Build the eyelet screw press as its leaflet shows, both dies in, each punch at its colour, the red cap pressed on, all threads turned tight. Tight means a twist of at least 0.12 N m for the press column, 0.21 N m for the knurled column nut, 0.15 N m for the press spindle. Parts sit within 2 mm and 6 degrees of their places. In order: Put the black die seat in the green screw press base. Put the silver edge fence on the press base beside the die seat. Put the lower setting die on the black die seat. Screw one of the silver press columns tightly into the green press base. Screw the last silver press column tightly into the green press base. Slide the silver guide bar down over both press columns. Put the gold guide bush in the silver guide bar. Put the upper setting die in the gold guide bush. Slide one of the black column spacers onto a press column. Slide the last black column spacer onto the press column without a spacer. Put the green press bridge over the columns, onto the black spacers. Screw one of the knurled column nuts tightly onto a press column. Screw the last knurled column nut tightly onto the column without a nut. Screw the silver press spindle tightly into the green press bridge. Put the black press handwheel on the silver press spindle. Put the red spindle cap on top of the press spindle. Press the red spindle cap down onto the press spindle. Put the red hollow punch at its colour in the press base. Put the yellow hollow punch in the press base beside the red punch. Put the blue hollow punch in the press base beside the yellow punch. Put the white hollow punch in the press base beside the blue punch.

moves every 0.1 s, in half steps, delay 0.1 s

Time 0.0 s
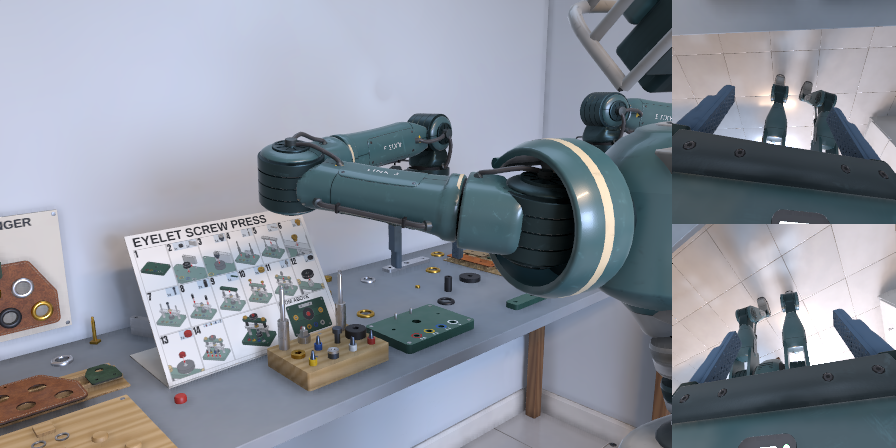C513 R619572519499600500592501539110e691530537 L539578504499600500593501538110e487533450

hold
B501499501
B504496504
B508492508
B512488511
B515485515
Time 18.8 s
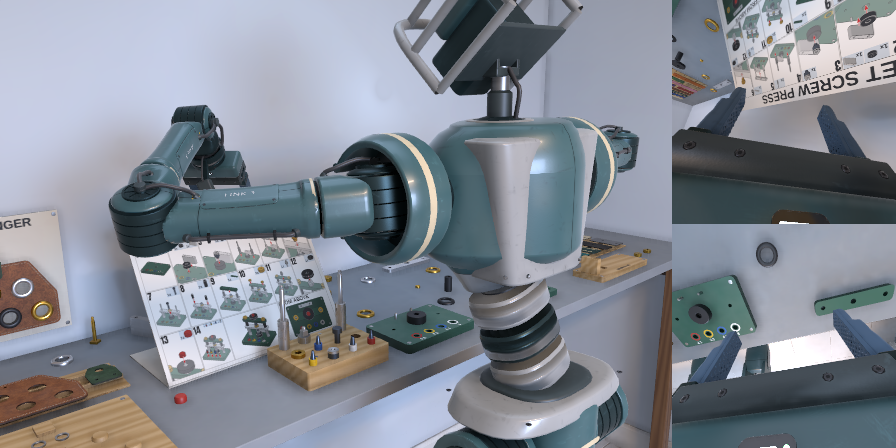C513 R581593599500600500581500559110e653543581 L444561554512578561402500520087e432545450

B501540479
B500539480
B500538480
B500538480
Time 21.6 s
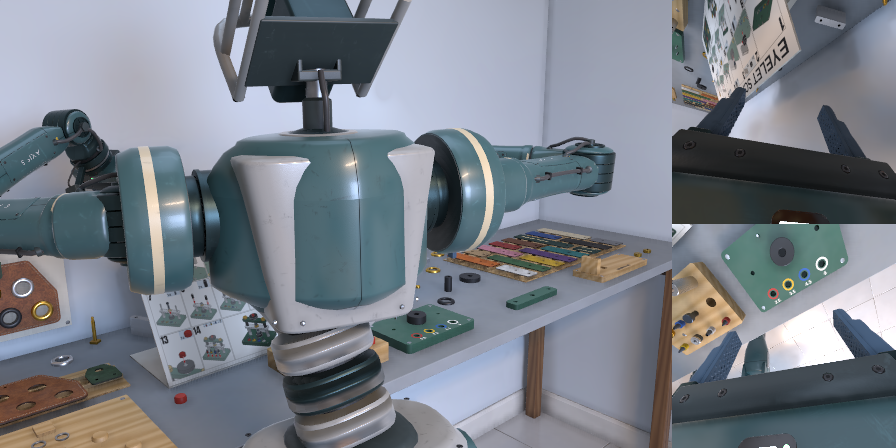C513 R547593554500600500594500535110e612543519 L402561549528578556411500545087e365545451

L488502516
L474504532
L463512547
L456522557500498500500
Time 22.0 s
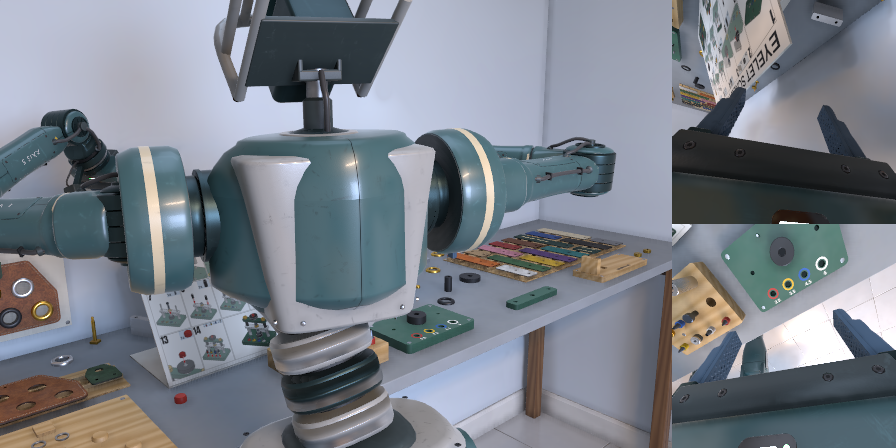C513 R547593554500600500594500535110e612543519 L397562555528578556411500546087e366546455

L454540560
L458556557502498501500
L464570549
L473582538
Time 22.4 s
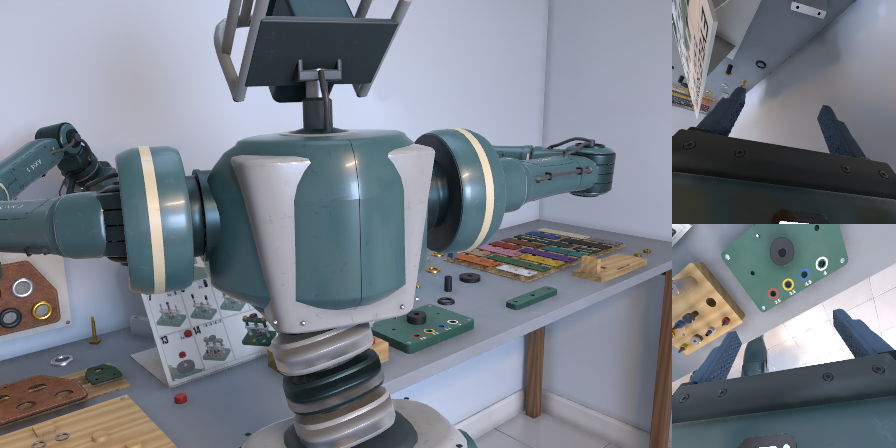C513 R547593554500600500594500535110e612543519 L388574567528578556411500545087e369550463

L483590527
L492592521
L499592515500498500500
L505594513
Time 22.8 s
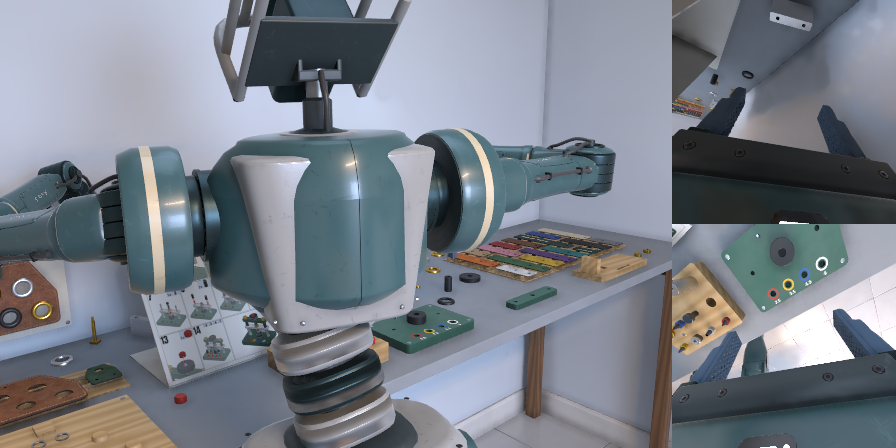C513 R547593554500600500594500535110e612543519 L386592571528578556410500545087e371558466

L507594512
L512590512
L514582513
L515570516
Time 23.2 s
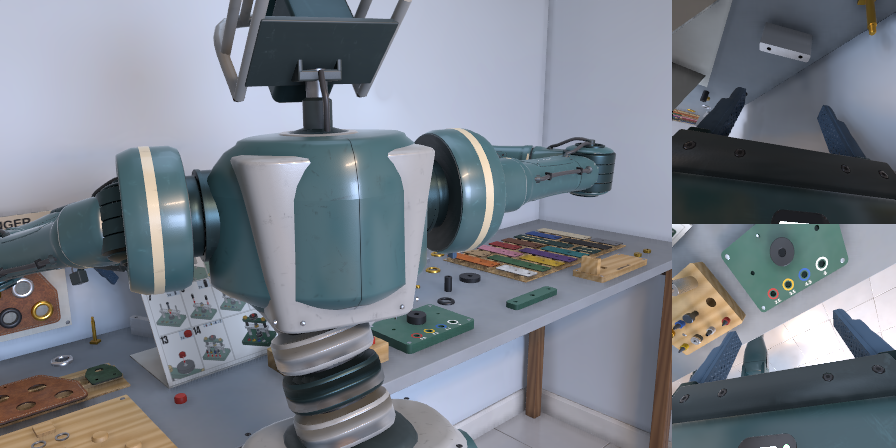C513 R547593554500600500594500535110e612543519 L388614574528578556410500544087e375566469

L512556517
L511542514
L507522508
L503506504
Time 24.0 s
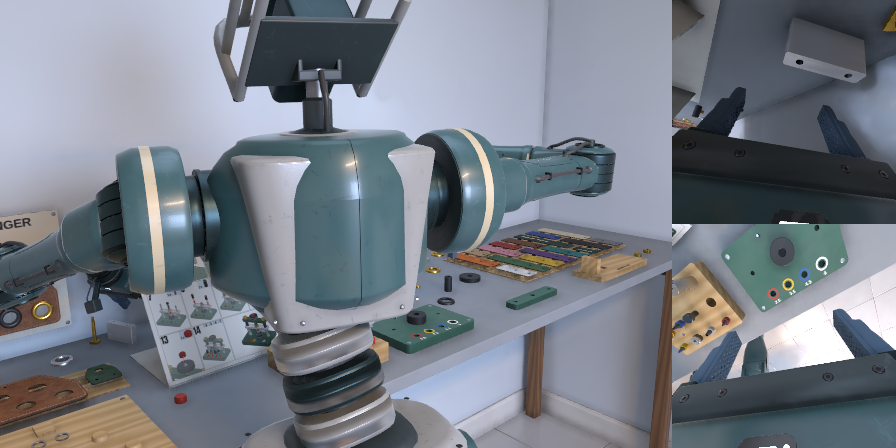C513 R547593554500600500594500535110e612543519 L391624577528578556410500544087e379570472

L477506487485502508500
L479508488485502508500
L479508488485502508500
L480508486486502507500
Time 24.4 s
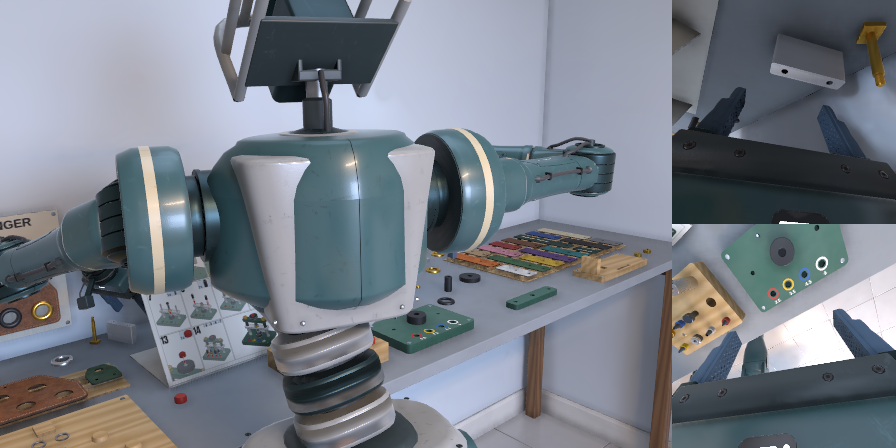C513 R547593554500600500594500535110e612543519 L385626574523586546411499546087e379568475

L482510487489502506500
L485512491490500507500
L491518496
L496526498
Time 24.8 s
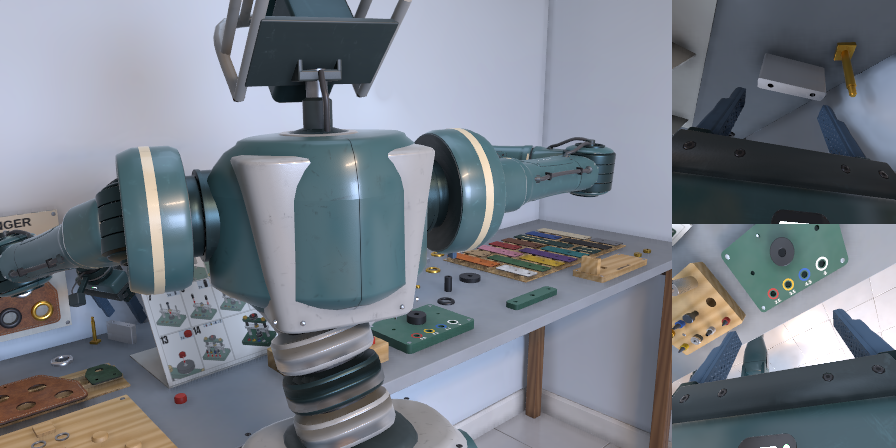C513 R547593554500600500594500535110e612543519 L382628572520590540411499546087e380567477

L500526500
L500520500
L500510500
L500504500
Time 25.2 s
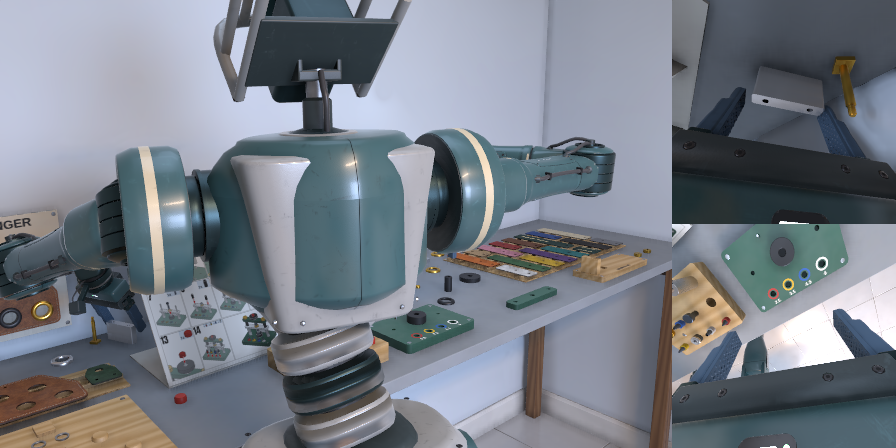C513 R547593554500600500594500535110e612543519 L382633572520590539411499546087e381569477

hold
hold
L495502496500502500500
L490502493
hold
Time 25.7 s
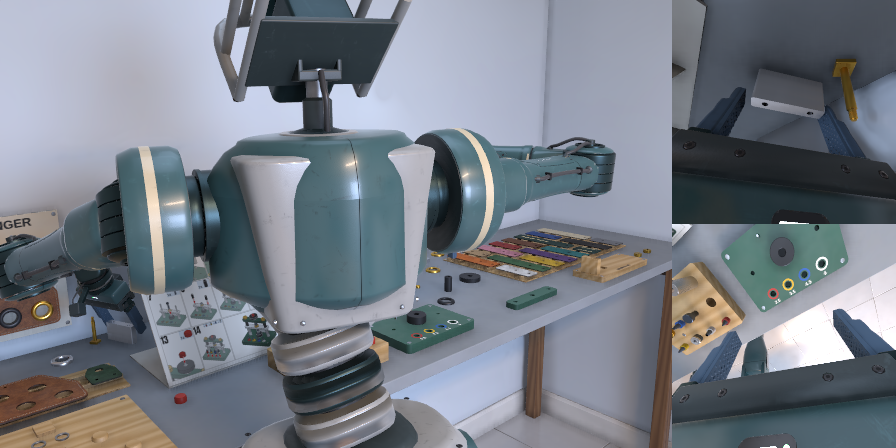C513 R547593554500600500594500535110e612543519 L382633571520590539412499547087e381569477

hold
L500500500
hold
L500500500500500500460
L500500500500500500460
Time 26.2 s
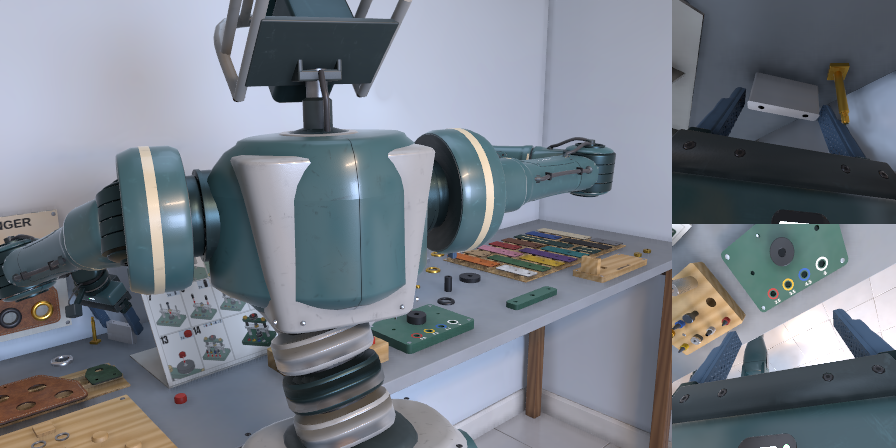C513 R547593554500600500594500535110e612543519 L381633571520590539412499547087e381569476

L500500500500500500460
L500500500500500500460
L500498500500500500490
L501484498500500500490
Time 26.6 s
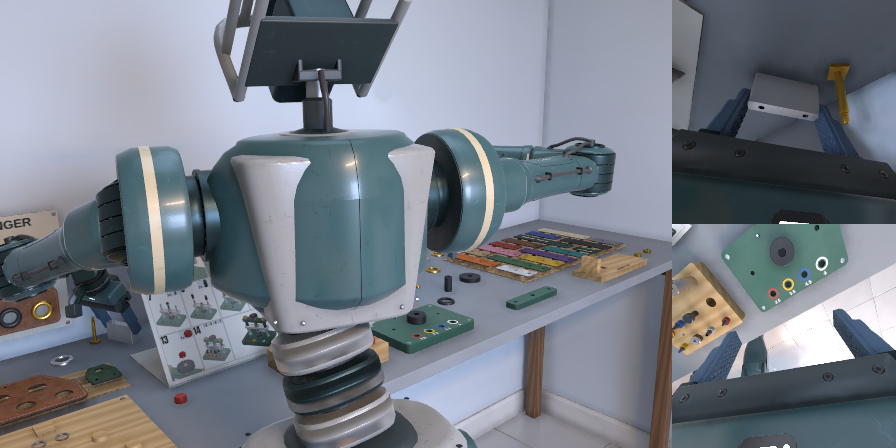C513 R547593554500600500594500535110e612543519 L381633571520590539412499547076e381569476

L504464497500500500490
L507442494
L511426492
L511414494
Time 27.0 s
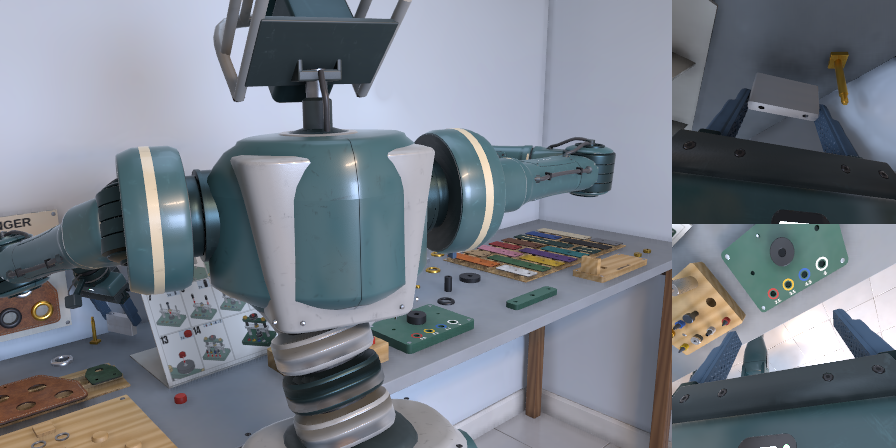C513 R547593554500600500594500535110e612543519 L382622570520590539412499547076e377564474

L510406498
L512404499e487454499
L516406499
L516406499
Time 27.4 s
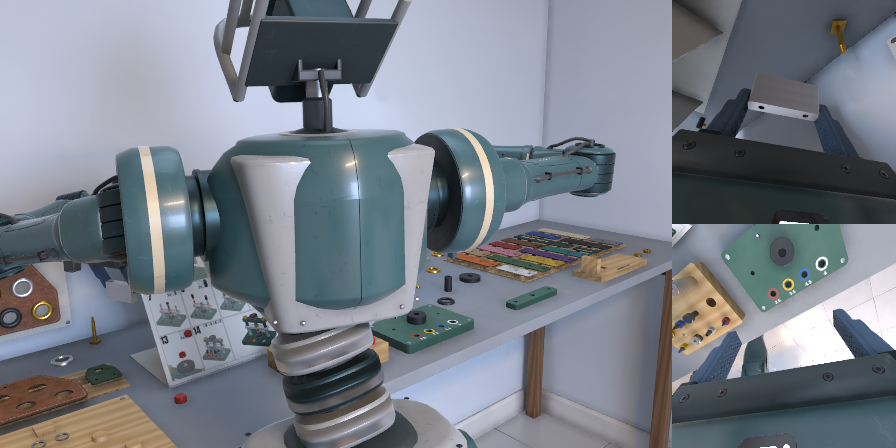C513 R547593554500600500594500535110e612543519 L385601570520590539412499547076e374555473

L519406498
L524406496
L529410494
L534412489500492500500
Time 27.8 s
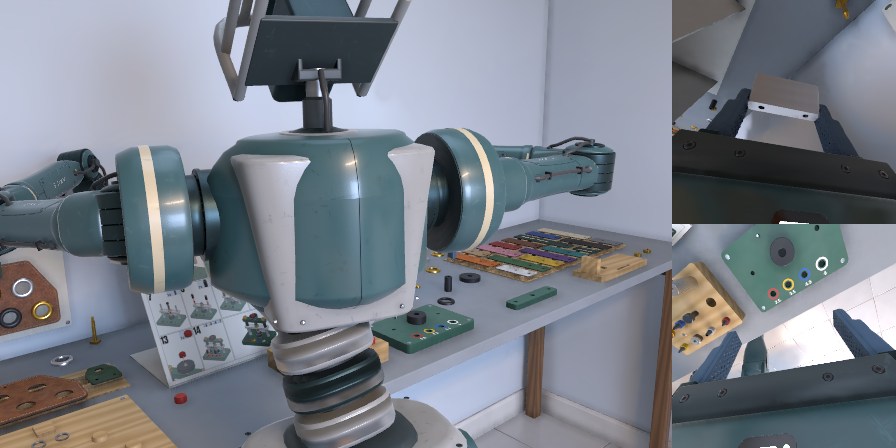C513 R547593554500600500594500535110e612543519 L389583569520590540412499547076e374547474

L538416485500484500500
L545420479500478500500
L555428473501472498500
L563442465501470498500
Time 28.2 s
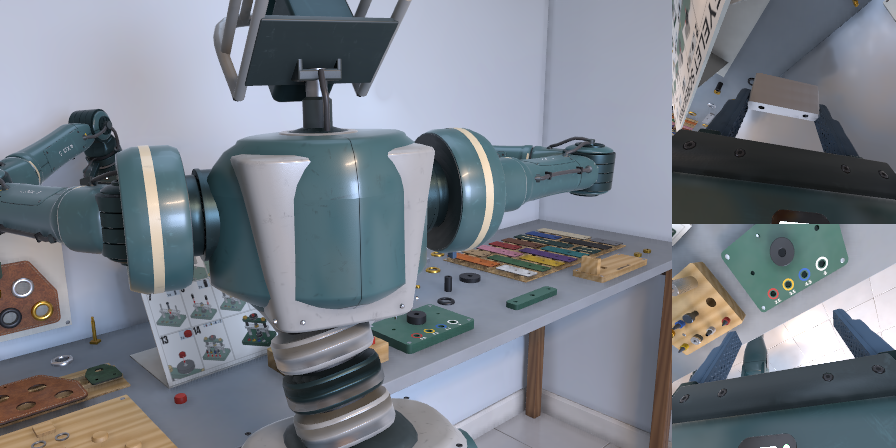C513 R547593554500600500594500535110e612543519 L400563564513589543405499531076e373540473

L567456461500468500500
L571470456498468499500
L575484453499470497500
L568496454501474498500
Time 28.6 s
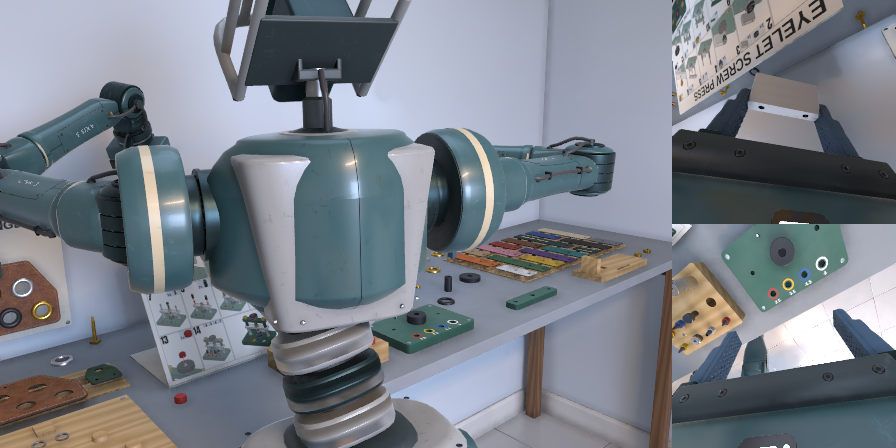C513 R547593554500600500594500535110e612543519 L413556556504589545401498511076e374535473

L559504459500478500500
L547508467498484499500
L539508474498490499500
L522506486500494500500
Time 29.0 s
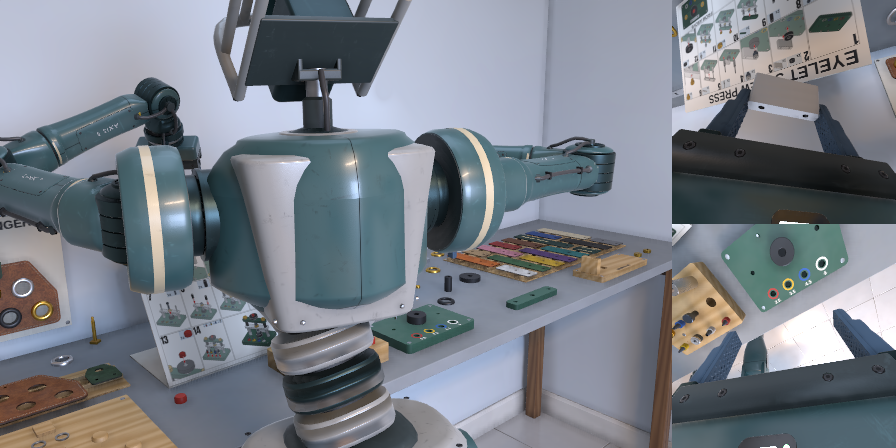C513 R547593554500600500594500535110e612543519 L426557548497589545400498495076e375534476

Le499492497
hold
L498498499
hold
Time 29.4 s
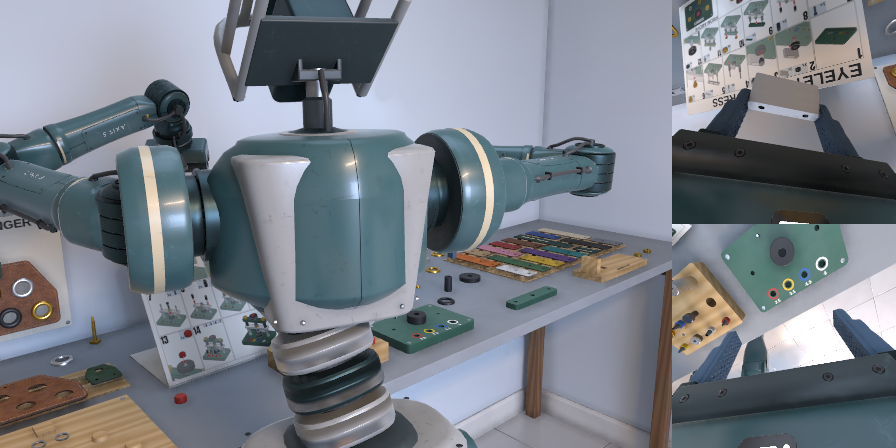C513 R547593554500600500594500535110e612543519 L427557547496589545400498494076e376533475

B500499500
B500497501
B500495503
B500493504
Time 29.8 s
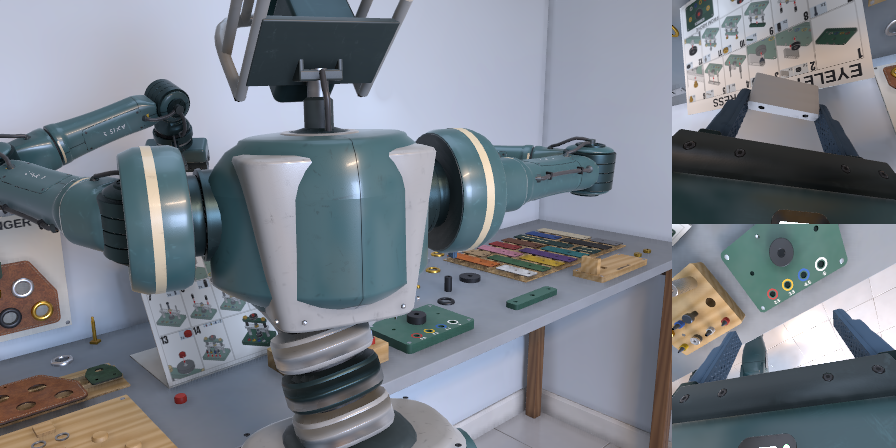C513 R547593555500600500593500535110e613543519 L428557547496589545400498494076e376533475

B500491505
B500488505
B500486506
B500485508
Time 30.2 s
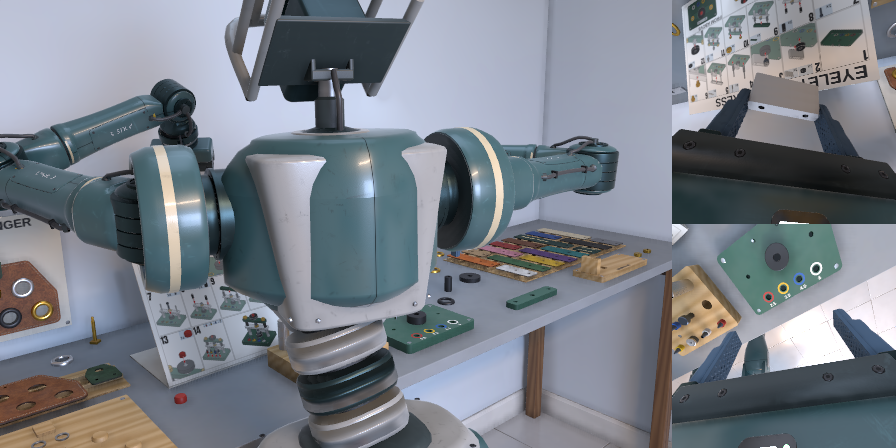C513 R550593557500600500593500537110e617543523 L431557548495589545400498492076e381533475

B500483509
B500481509
B500479510
B501477511
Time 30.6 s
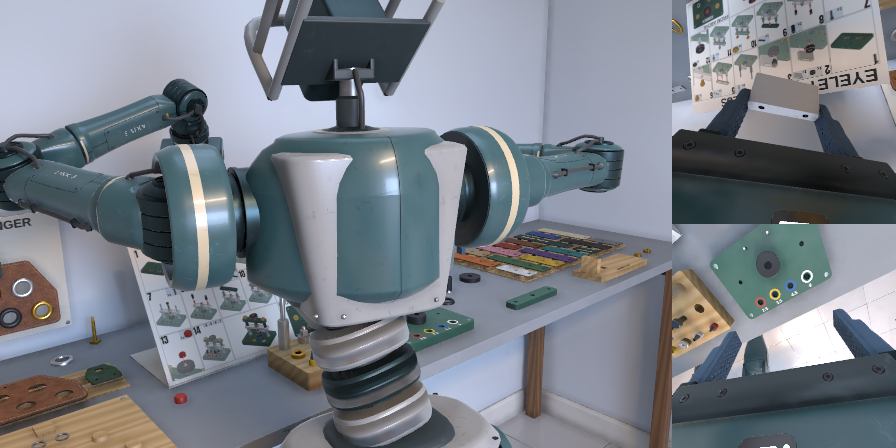C513 R555593562500600500592500540110e622543529 L436557549494589545401498489076e387533475

B501475512
B500474513
B500472514
B500471515
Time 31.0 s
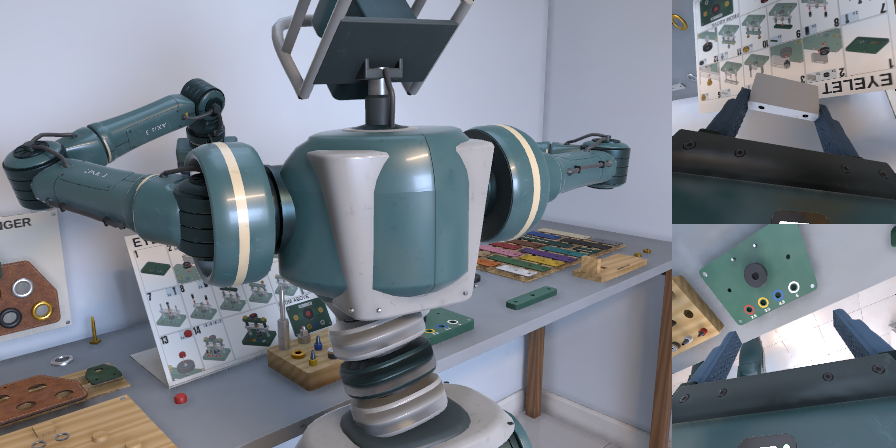C513 R560593568500600500590500543110e629543538 L442557550492589545401498485076e397533474

B501469515
B501468515
B501467516
B500466517
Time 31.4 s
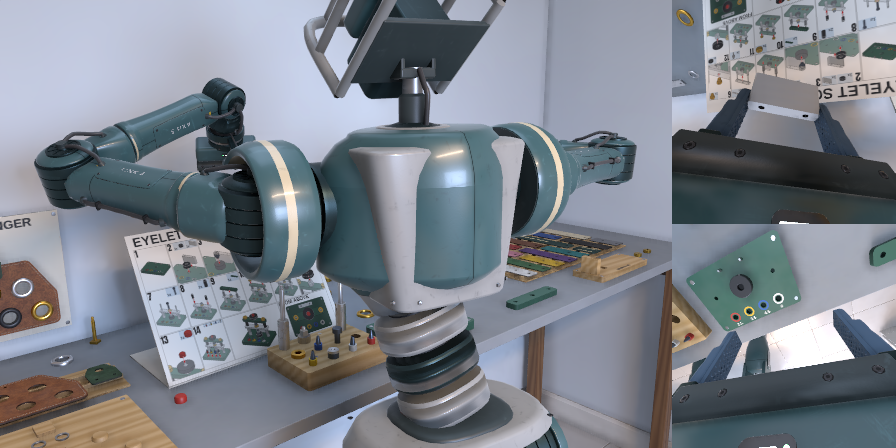C513 R568593578500600500588500548110e637543550 L451557553490589544402498480076e408533475

B500465518
B500463518
B501462518
B501462519
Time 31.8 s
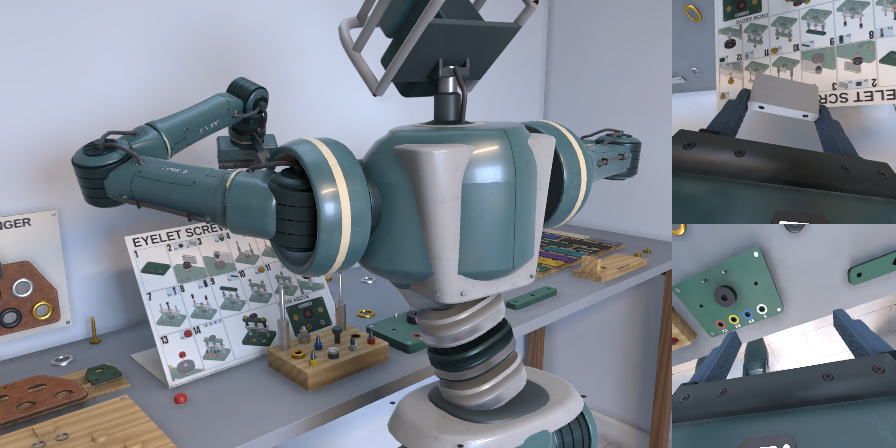C513 R575593586500600500585500552110e646543563 L459557556487589544403498475076e422533476

B501462520
B501461520
B501460519
B500460519
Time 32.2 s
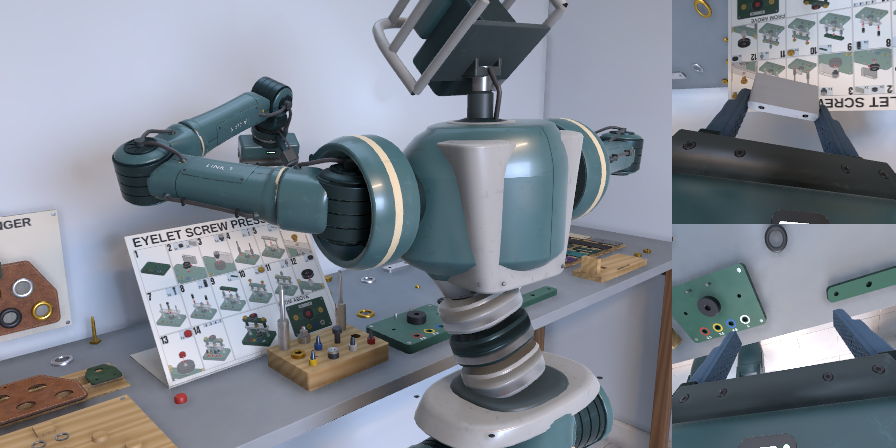C513 R583593598500600500582500558110e654543578 L469557560484589543405498469076e436533478

B500460520
B501460520
B501460519
B501460519
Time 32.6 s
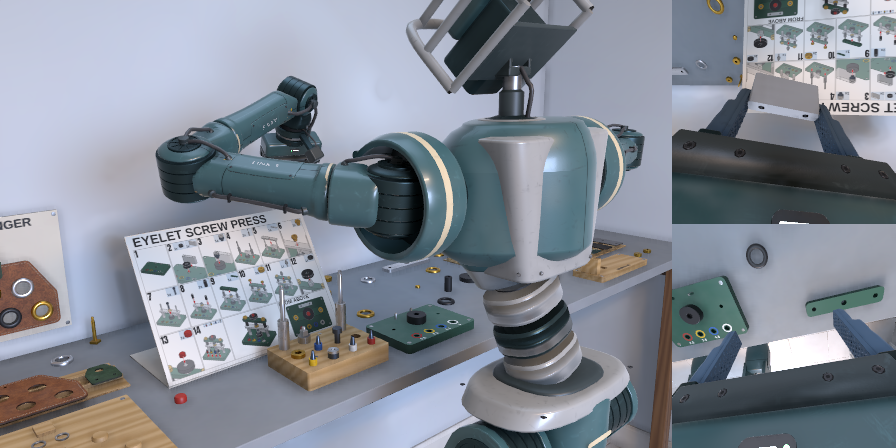C513 R589593608500600500578500562110e662543594 L477557564482589542407498464076e450533480

B501460520
B501461520
B501461519
B500462519
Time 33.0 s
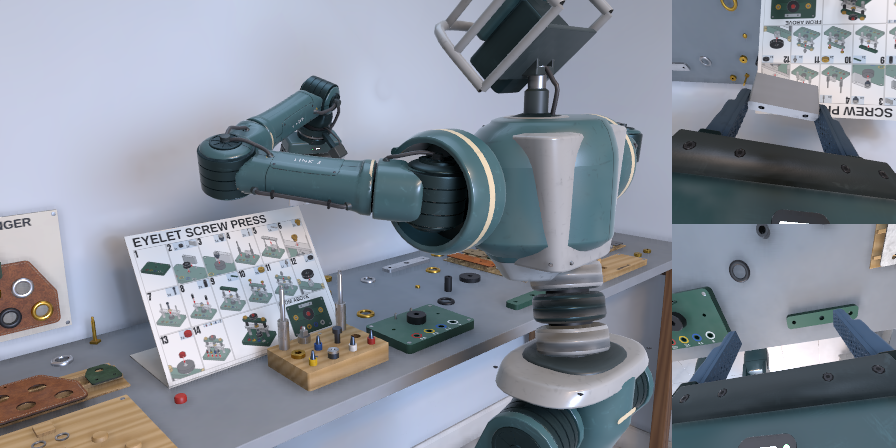C513 R596593621500600500574500567110e669543610 L487557570480589541409498458076e464533484

B500462519
B501463518
B501464518
B501465517
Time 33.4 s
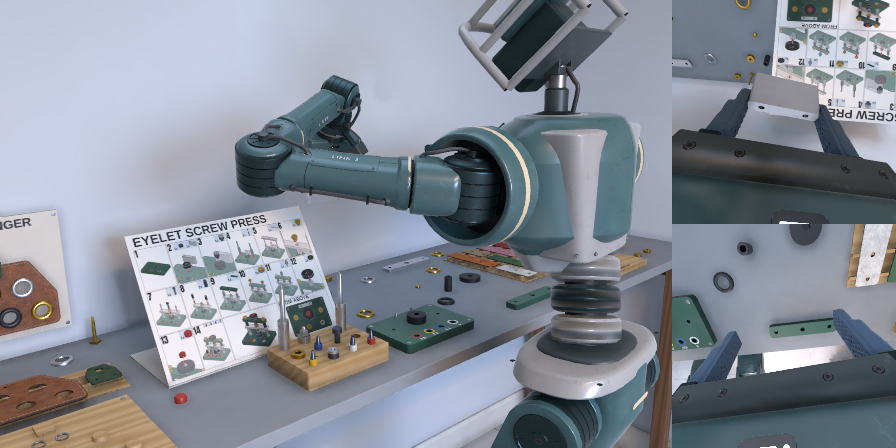C513 R600593631500600500571500571110e675543626 L494557575477589539412498453076e477533488

B500466517
B500468516
B500469516
B501470515
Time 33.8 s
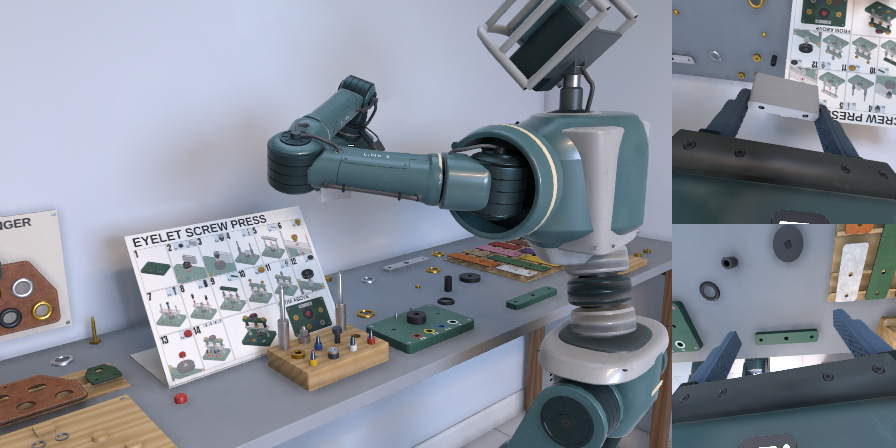C513 R604593641500600500567500574110e679543640 L501557579476589538414498449076e488533492

B501471514
B500473513
B500475512
B500476511
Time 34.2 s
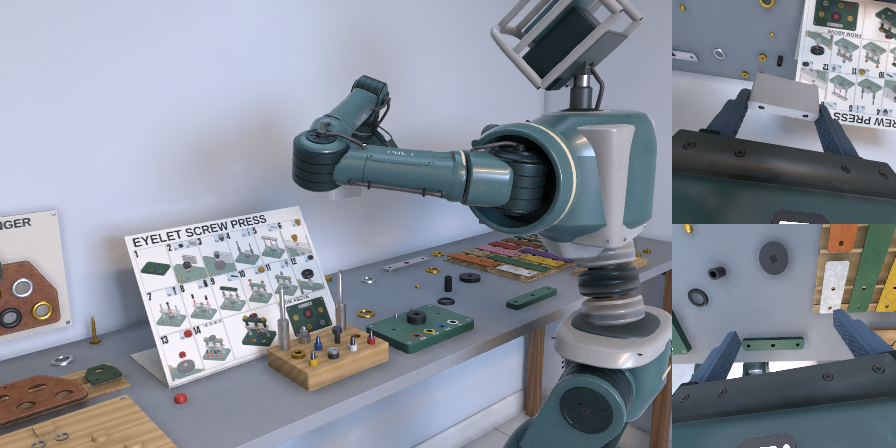C513 R607593650500600500564500577110e682543651 L507557584474589537416498445076e497533496

B500478511
B500480510
B500482509
B500484508
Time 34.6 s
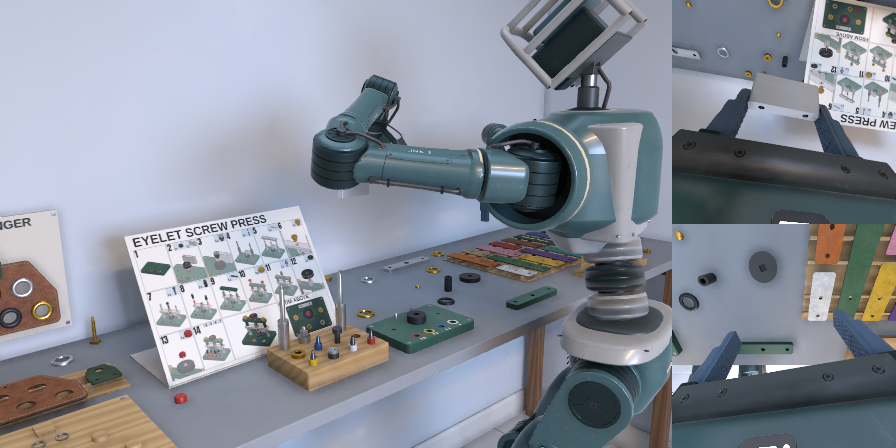C513 R609593657500600500561500579110e684543660 L511557588473589536418498443076e504533500

B500486507
B501488506
B501490505
B500491504
